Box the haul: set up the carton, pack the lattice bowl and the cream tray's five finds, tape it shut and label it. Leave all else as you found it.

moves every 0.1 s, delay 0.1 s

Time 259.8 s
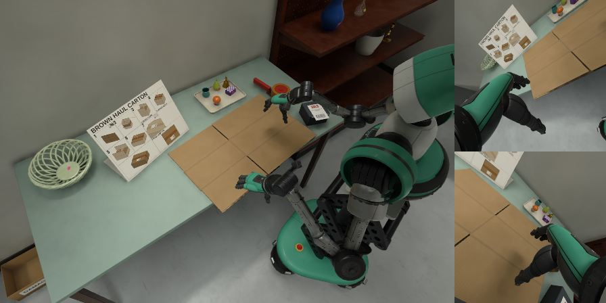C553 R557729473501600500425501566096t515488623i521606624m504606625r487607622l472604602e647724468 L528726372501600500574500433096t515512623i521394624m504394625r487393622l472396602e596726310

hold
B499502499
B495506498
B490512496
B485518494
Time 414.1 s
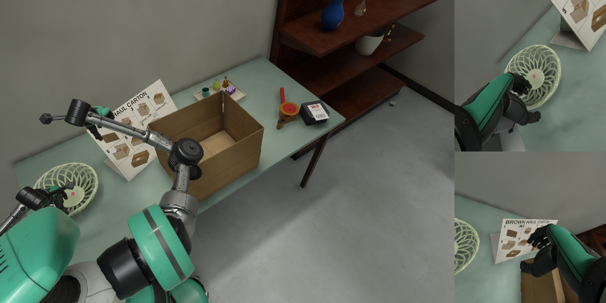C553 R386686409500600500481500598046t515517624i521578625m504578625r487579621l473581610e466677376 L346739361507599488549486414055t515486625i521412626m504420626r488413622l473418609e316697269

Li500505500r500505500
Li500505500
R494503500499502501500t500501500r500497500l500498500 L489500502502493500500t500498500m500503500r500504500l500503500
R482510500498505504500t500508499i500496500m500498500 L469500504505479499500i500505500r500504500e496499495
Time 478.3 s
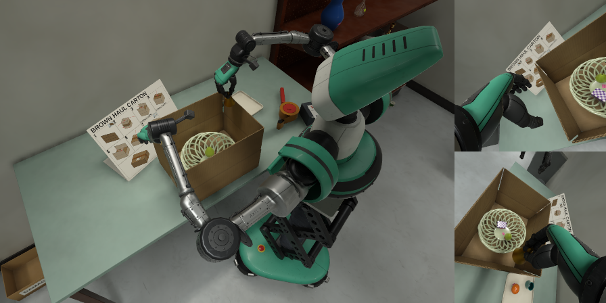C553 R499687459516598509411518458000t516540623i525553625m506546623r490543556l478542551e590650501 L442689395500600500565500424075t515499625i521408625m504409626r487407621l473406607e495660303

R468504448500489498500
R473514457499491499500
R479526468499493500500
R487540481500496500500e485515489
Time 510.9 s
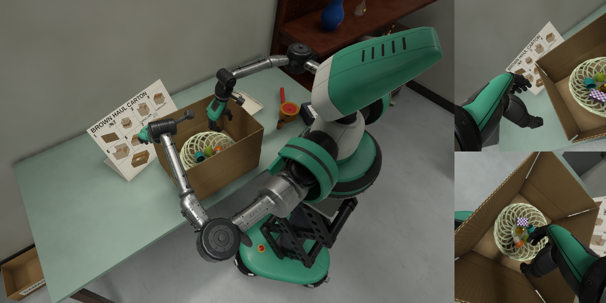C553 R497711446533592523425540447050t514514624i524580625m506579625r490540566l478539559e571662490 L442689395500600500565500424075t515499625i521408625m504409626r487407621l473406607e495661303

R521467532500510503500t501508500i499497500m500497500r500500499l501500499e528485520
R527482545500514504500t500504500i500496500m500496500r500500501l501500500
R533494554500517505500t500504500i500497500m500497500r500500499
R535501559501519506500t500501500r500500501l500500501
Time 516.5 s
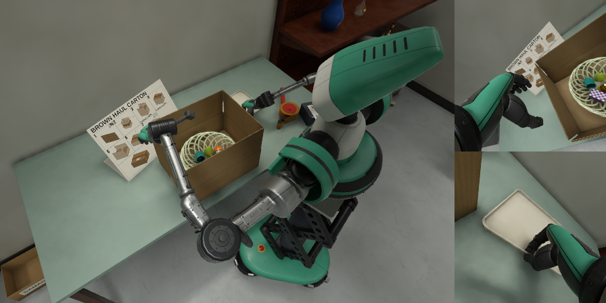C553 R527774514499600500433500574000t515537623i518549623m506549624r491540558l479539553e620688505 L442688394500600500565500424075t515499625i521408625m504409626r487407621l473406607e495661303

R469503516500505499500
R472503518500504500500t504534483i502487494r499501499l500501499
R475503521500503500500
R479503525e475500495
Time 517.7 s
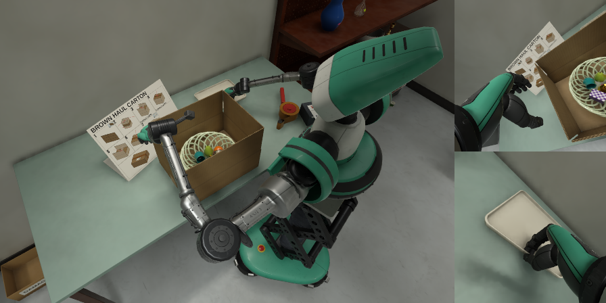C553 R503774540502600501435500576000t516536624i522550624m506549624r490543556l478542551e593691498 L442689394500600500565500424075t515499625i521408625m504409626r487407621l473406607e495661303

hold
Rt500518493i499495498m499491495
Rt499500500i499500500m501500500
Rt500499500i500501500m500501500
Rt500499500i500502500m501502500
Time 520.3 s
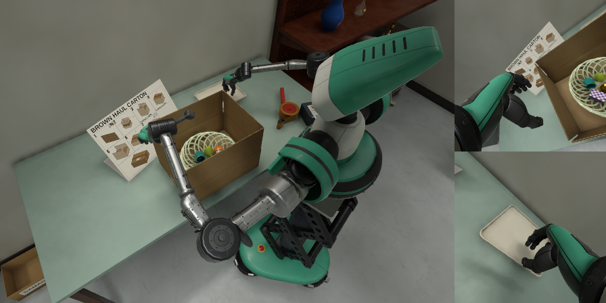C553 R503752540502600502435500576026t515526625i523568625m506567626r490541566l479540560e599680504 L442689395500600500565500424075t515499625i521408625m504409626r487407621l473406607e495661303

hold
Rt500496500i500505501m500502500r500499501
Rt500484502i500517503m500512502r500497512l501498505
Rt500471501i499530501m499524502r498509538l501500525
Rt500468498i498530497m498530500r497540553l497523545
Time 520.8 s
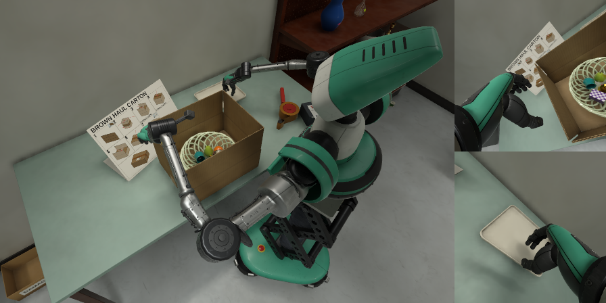C553 R503752540502600502435500576037t515521626i524575627m506571626r490539570l479539561e599680504 L442689395500600500565500424075t515499625i521408625m504409626r487407621l473406607e495661303

R500500500t500477496i498520496r496565540l490556539
Rm499516497r499549517l492558518
Ri499503499r501524500l495540497
Rm500505499r501512497l500517493
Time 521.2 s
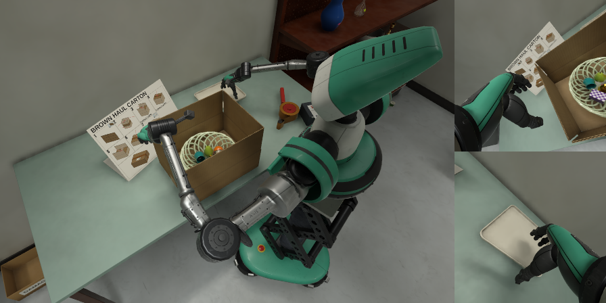C553 R503752540502600502434500576096t515489623i522605624m504602626r487595624l472587609e599680504 L442689395500600500565500424075t515499625i521408625m504409626r487407621l473406607e495661303

R501496500500500501500t500502501i500495501m500497500r500503498l501502499 L501500502500502500500t500503500i500497500m500497500r500497500l499497499
R504477501497498504500t500505501i500493501m500494500r500498499 L508500514499511501500t500507500i500493500m500493500r500493500l499494498
R509455501495495507500t500507501i500492501m500492500r500493500l500497502 L516501526497521501500t500502500i500498500m500497500r500498500l500498499
R512441502494493508500t500511501i500495500m500490500r500495500l500495502e533477511 L521501534496528501500t500505500i500495500m500494500r501495500l500496498
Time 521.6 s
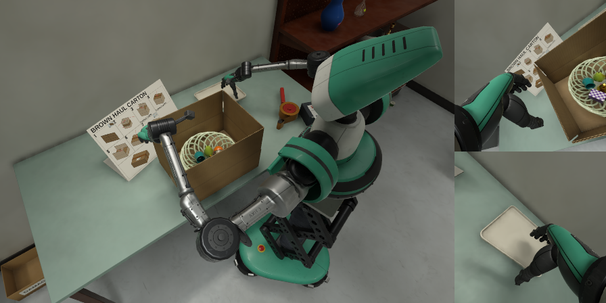C553 R504747540499600500433500574095t515490624i521599625m504601625r488600622l472598606e604678506 L443689398499600499557500418085t515503625i521403625m504404626r487402621l472402606e493660305

R512439501493492508500t500512501i500493500m500493500r500493500l500493503 L522501536496529501500l500497499
R511440501492492509500i500489500m500490500r500489500l501492503 L522501536497530501500t500508499i500495500m500491500r500491500l499493497
R511442499492492510500t500506499i500488500m500488500r500488500l500490502 L522502536497531501500t500503499m500497499r500497500l500497498
R510445496491491511500t500508499i500488500m500488500r500488500l500488501 L523503537497532501500t500506498i500494498m500493499r500494499l500495497
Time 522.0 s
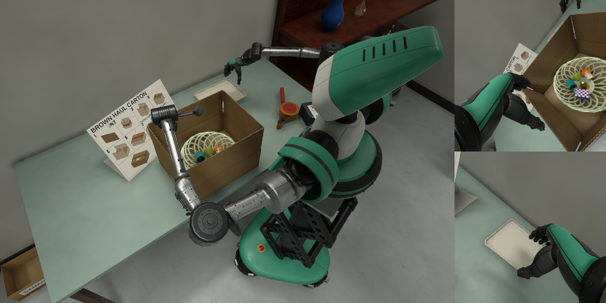C553 R507726540489599491427498568073t515503625i521591625m504592625r488592622l472591609e613672509 L451689410497600495525496403095t515508624i521399625m504398626r488398622l472399604e487659313

R509449493490489512500t500509500i500488500m500488500r500488500l500490499 L525502540497533502500t500501500i500497500m500498500r500499500l500497498
R508454490488488514500t500510500i500488500m500488500r500488500l500491499 L526502543496535502500t500506497i500493497m500493498r500493498l499491495
R507458487487487515500t500511500i500488500m500488500r500488500l500490500e512500501 L527502544496537502500t500503499i500498499m500498499r500498500l499496498e486490551
R506460485486486516500t500510500i500487500m500488500r500488500l500488500e515500499 L528502546496538501500t500507496i500493496m500494496r500493497l500494496e489489556
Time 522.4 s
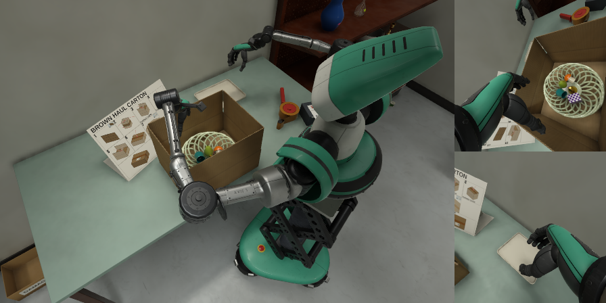C553 R510706537476594476419494558048t515513625i521575626m504576625r488576622l472577609e623669509 L460690425492599493480491402096t515513623i521393624m504393625r488393621l473397603e481658328

R506464485487486516500t500510500i500494500m500493500r500495500l500495500e512501499 L527502543496536501500t500511494i500487492m500490493r500490493l500493495e493492557
R504476490491491511500t500511500i500495500m500495500r500495500l500495500 L518502528497524501500t502514491i500481488m500487491r500486490l499489491
R502489496496496505500t500504499i500496499m500499500r500497500l500498500 L507500511t502515488i500483486m500488490r500486489l498487488
Rt501514496i500490498m500494499r500497500 L500499500501501500500t499511490i500488490m500489492
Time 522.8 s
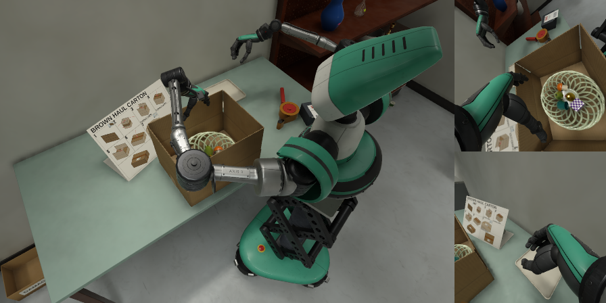C553 R512692531464583457412486546024t515526625i521564626m504565625r488566622l472567609e627669509 L470691442487599492438486423096t515525617i521383618m504382618r488381614l472387596e477655349

Rt500503500i500499500m500498500 Lt499507493i500493494m500492494r500493494
Rt501509498i500497499m500498499 Ll499496495
Rt499495502i500505501m500501501 L500500500500500500500t500501499i500499499m500498498l499496495
Rt500497501
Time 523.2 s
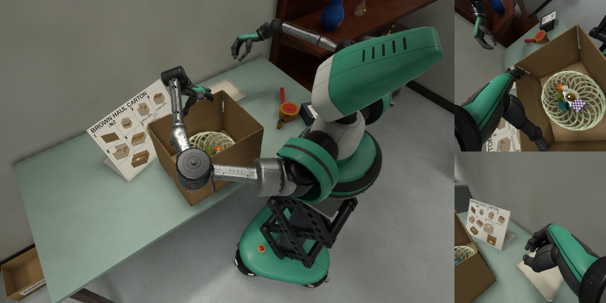C553 R512691531463582456412485545011t515534623i521559625m504561625r488563622l472565609e627669509 L470691442487599493437486423096t515536606i521370607m504370609r487370605l471379589e477655349

R500501501
Ll499497496
hold
hold
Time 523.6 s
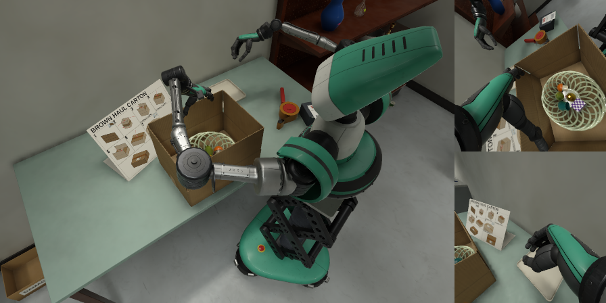C553 R512692531464582456412485545016t515531624i521562625m504562626r488563622l472565609e627669509 L470691442487599493437486423096t515536606i521370607m504370608r487369605l470377586e477655350

hold
hold
B499502499
B498507496
B495515491
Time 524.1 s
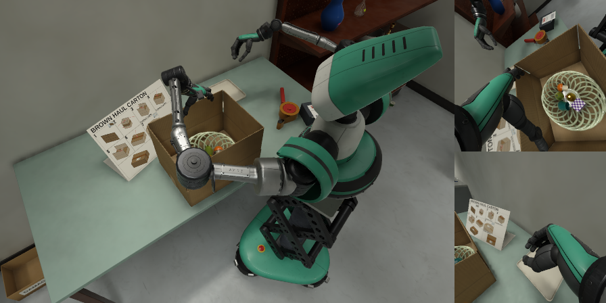C553 R512692531463582456412485545016t515531624i521562625m504562626r488563622l472565609e627669509 L470691442487599493437486423096t515536606i521370607m504370608r487369605l470377586e477655349

B493524486
R499498496 B490532482
B489540479
B487545475
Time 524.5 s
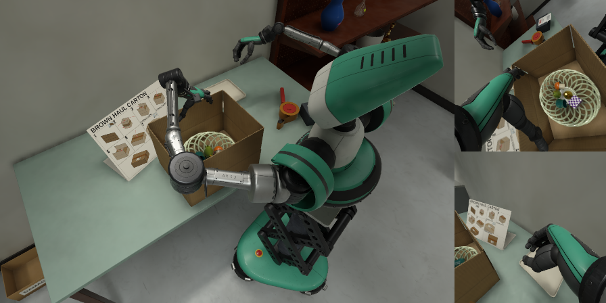C553 R514692524462582457414485549016t515531624i521562625m504562626r488563622l472565609e628669499 L468691437487599493434486426096t515536606i521370607m504370608r487369605l470377586e472655345

B486550472
B485553470
B484556470
B484555469
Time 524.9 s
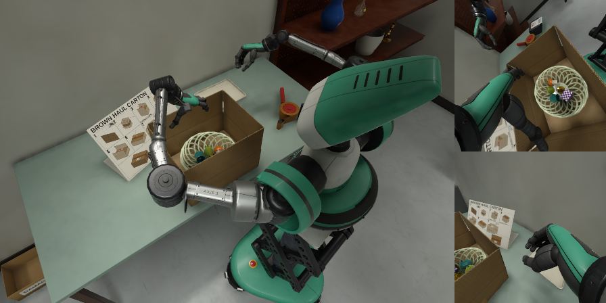C553 R516692511458582460418485555016t515531624i521562625m504562626r488563622l472565609e628669478 L463691427486599494429486431096t515536606i521370607m504370608r487369605l470377586e461655336

B484554470
B485552471
B486548474
B488542476
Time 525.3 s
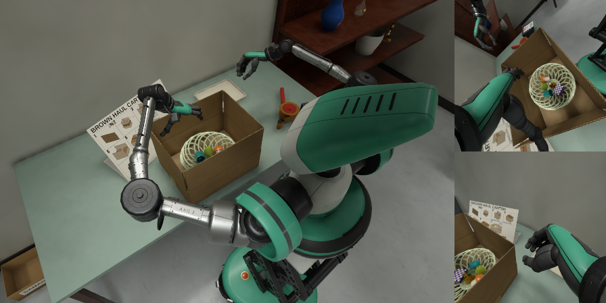C553 R516691496455582464423485562016t515531624i521562625m504562626r488563622l472565609e626669454 L457691417486599495423486437096t515536606i521370607m504370608r487369605l470377586e448655326

B490536480
B492529484
B494520489
B496511494
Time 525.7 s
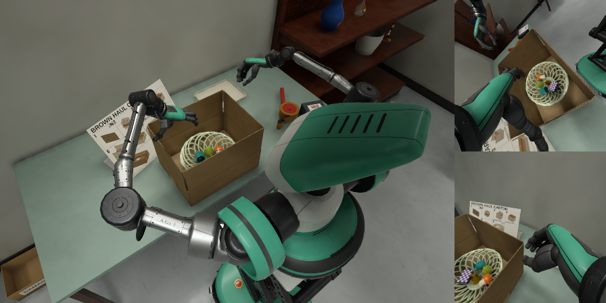C553 R516691486454582467426485566016t515531624i521562625m504562626r488563622l472565609e623669436 L453691410486599496420487442096t515536606i521370607m504370608r487369605l470377586e437655320

hold
hold
hold
hold
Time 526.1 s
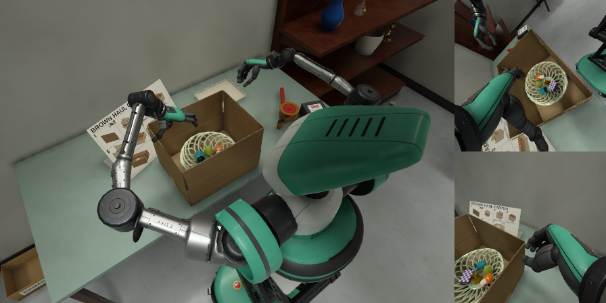C553 R517692486453582467427485566016t515531624i521562625m504562626r488563622l472565609e622669434 L453691410486599496420486442096t515536606i521370607m504370608r487369605l470377586e436655319

hold
hold
hold
hold
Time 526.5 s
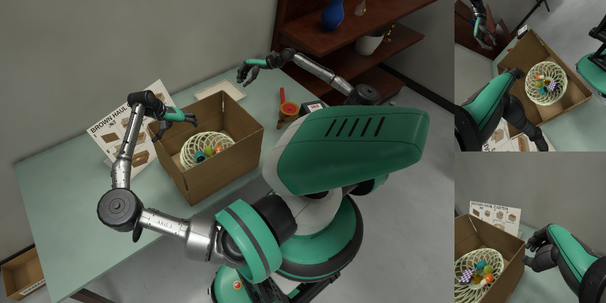C553 R516691485453582467427485566016t515531624i521562625m504562626r488563622l472565609e622669434 L453691410486599496420486442096t515536606i521370607m504370608r487369605l470377586e436655319

R499513500 L500521500
R497526498 L498542499
R495539496 L498555499501500499500
R493542495 L499550500502500498500e498518495
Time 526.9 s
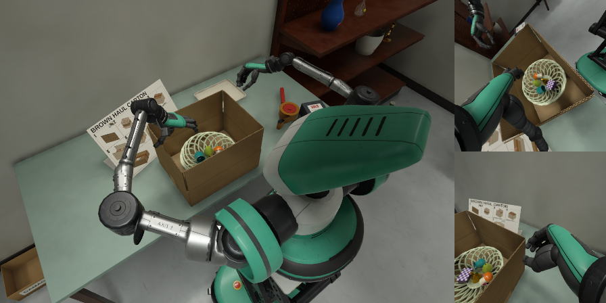C553 R516700485453582467427485566016t515531624i521562625m504562626r488563622l472565609e622672434 L453704410486599496420487442096t515536606i521370607m504370608r487369605l470377586e435660318

R489544492 L502543501502500497500
R484539489501500499500 L506534504502500497500
R476528482501500498500 L512522508
R468515477502500497500 L517511512
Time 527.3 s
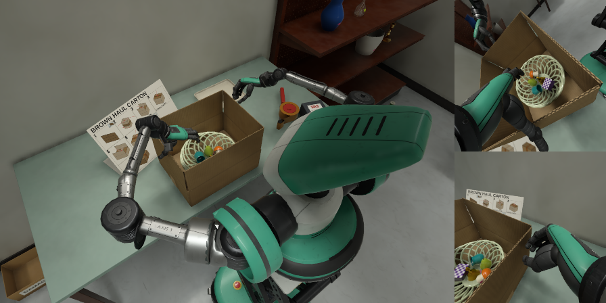C553 R511715482454583467426486566016t515531624i521562625m504562626r488563622l472565609e621676434 L454718411490599499419491442096t515537606i521370607m504370608r487369605l470377586e435665317

R465510475503500497500 L521506514
R464514475503500496500e479497507 L523506516501500499500
R466520475503500495500 L525508518e505501517
R468525477504500494500 L527510519501500499500e506502518
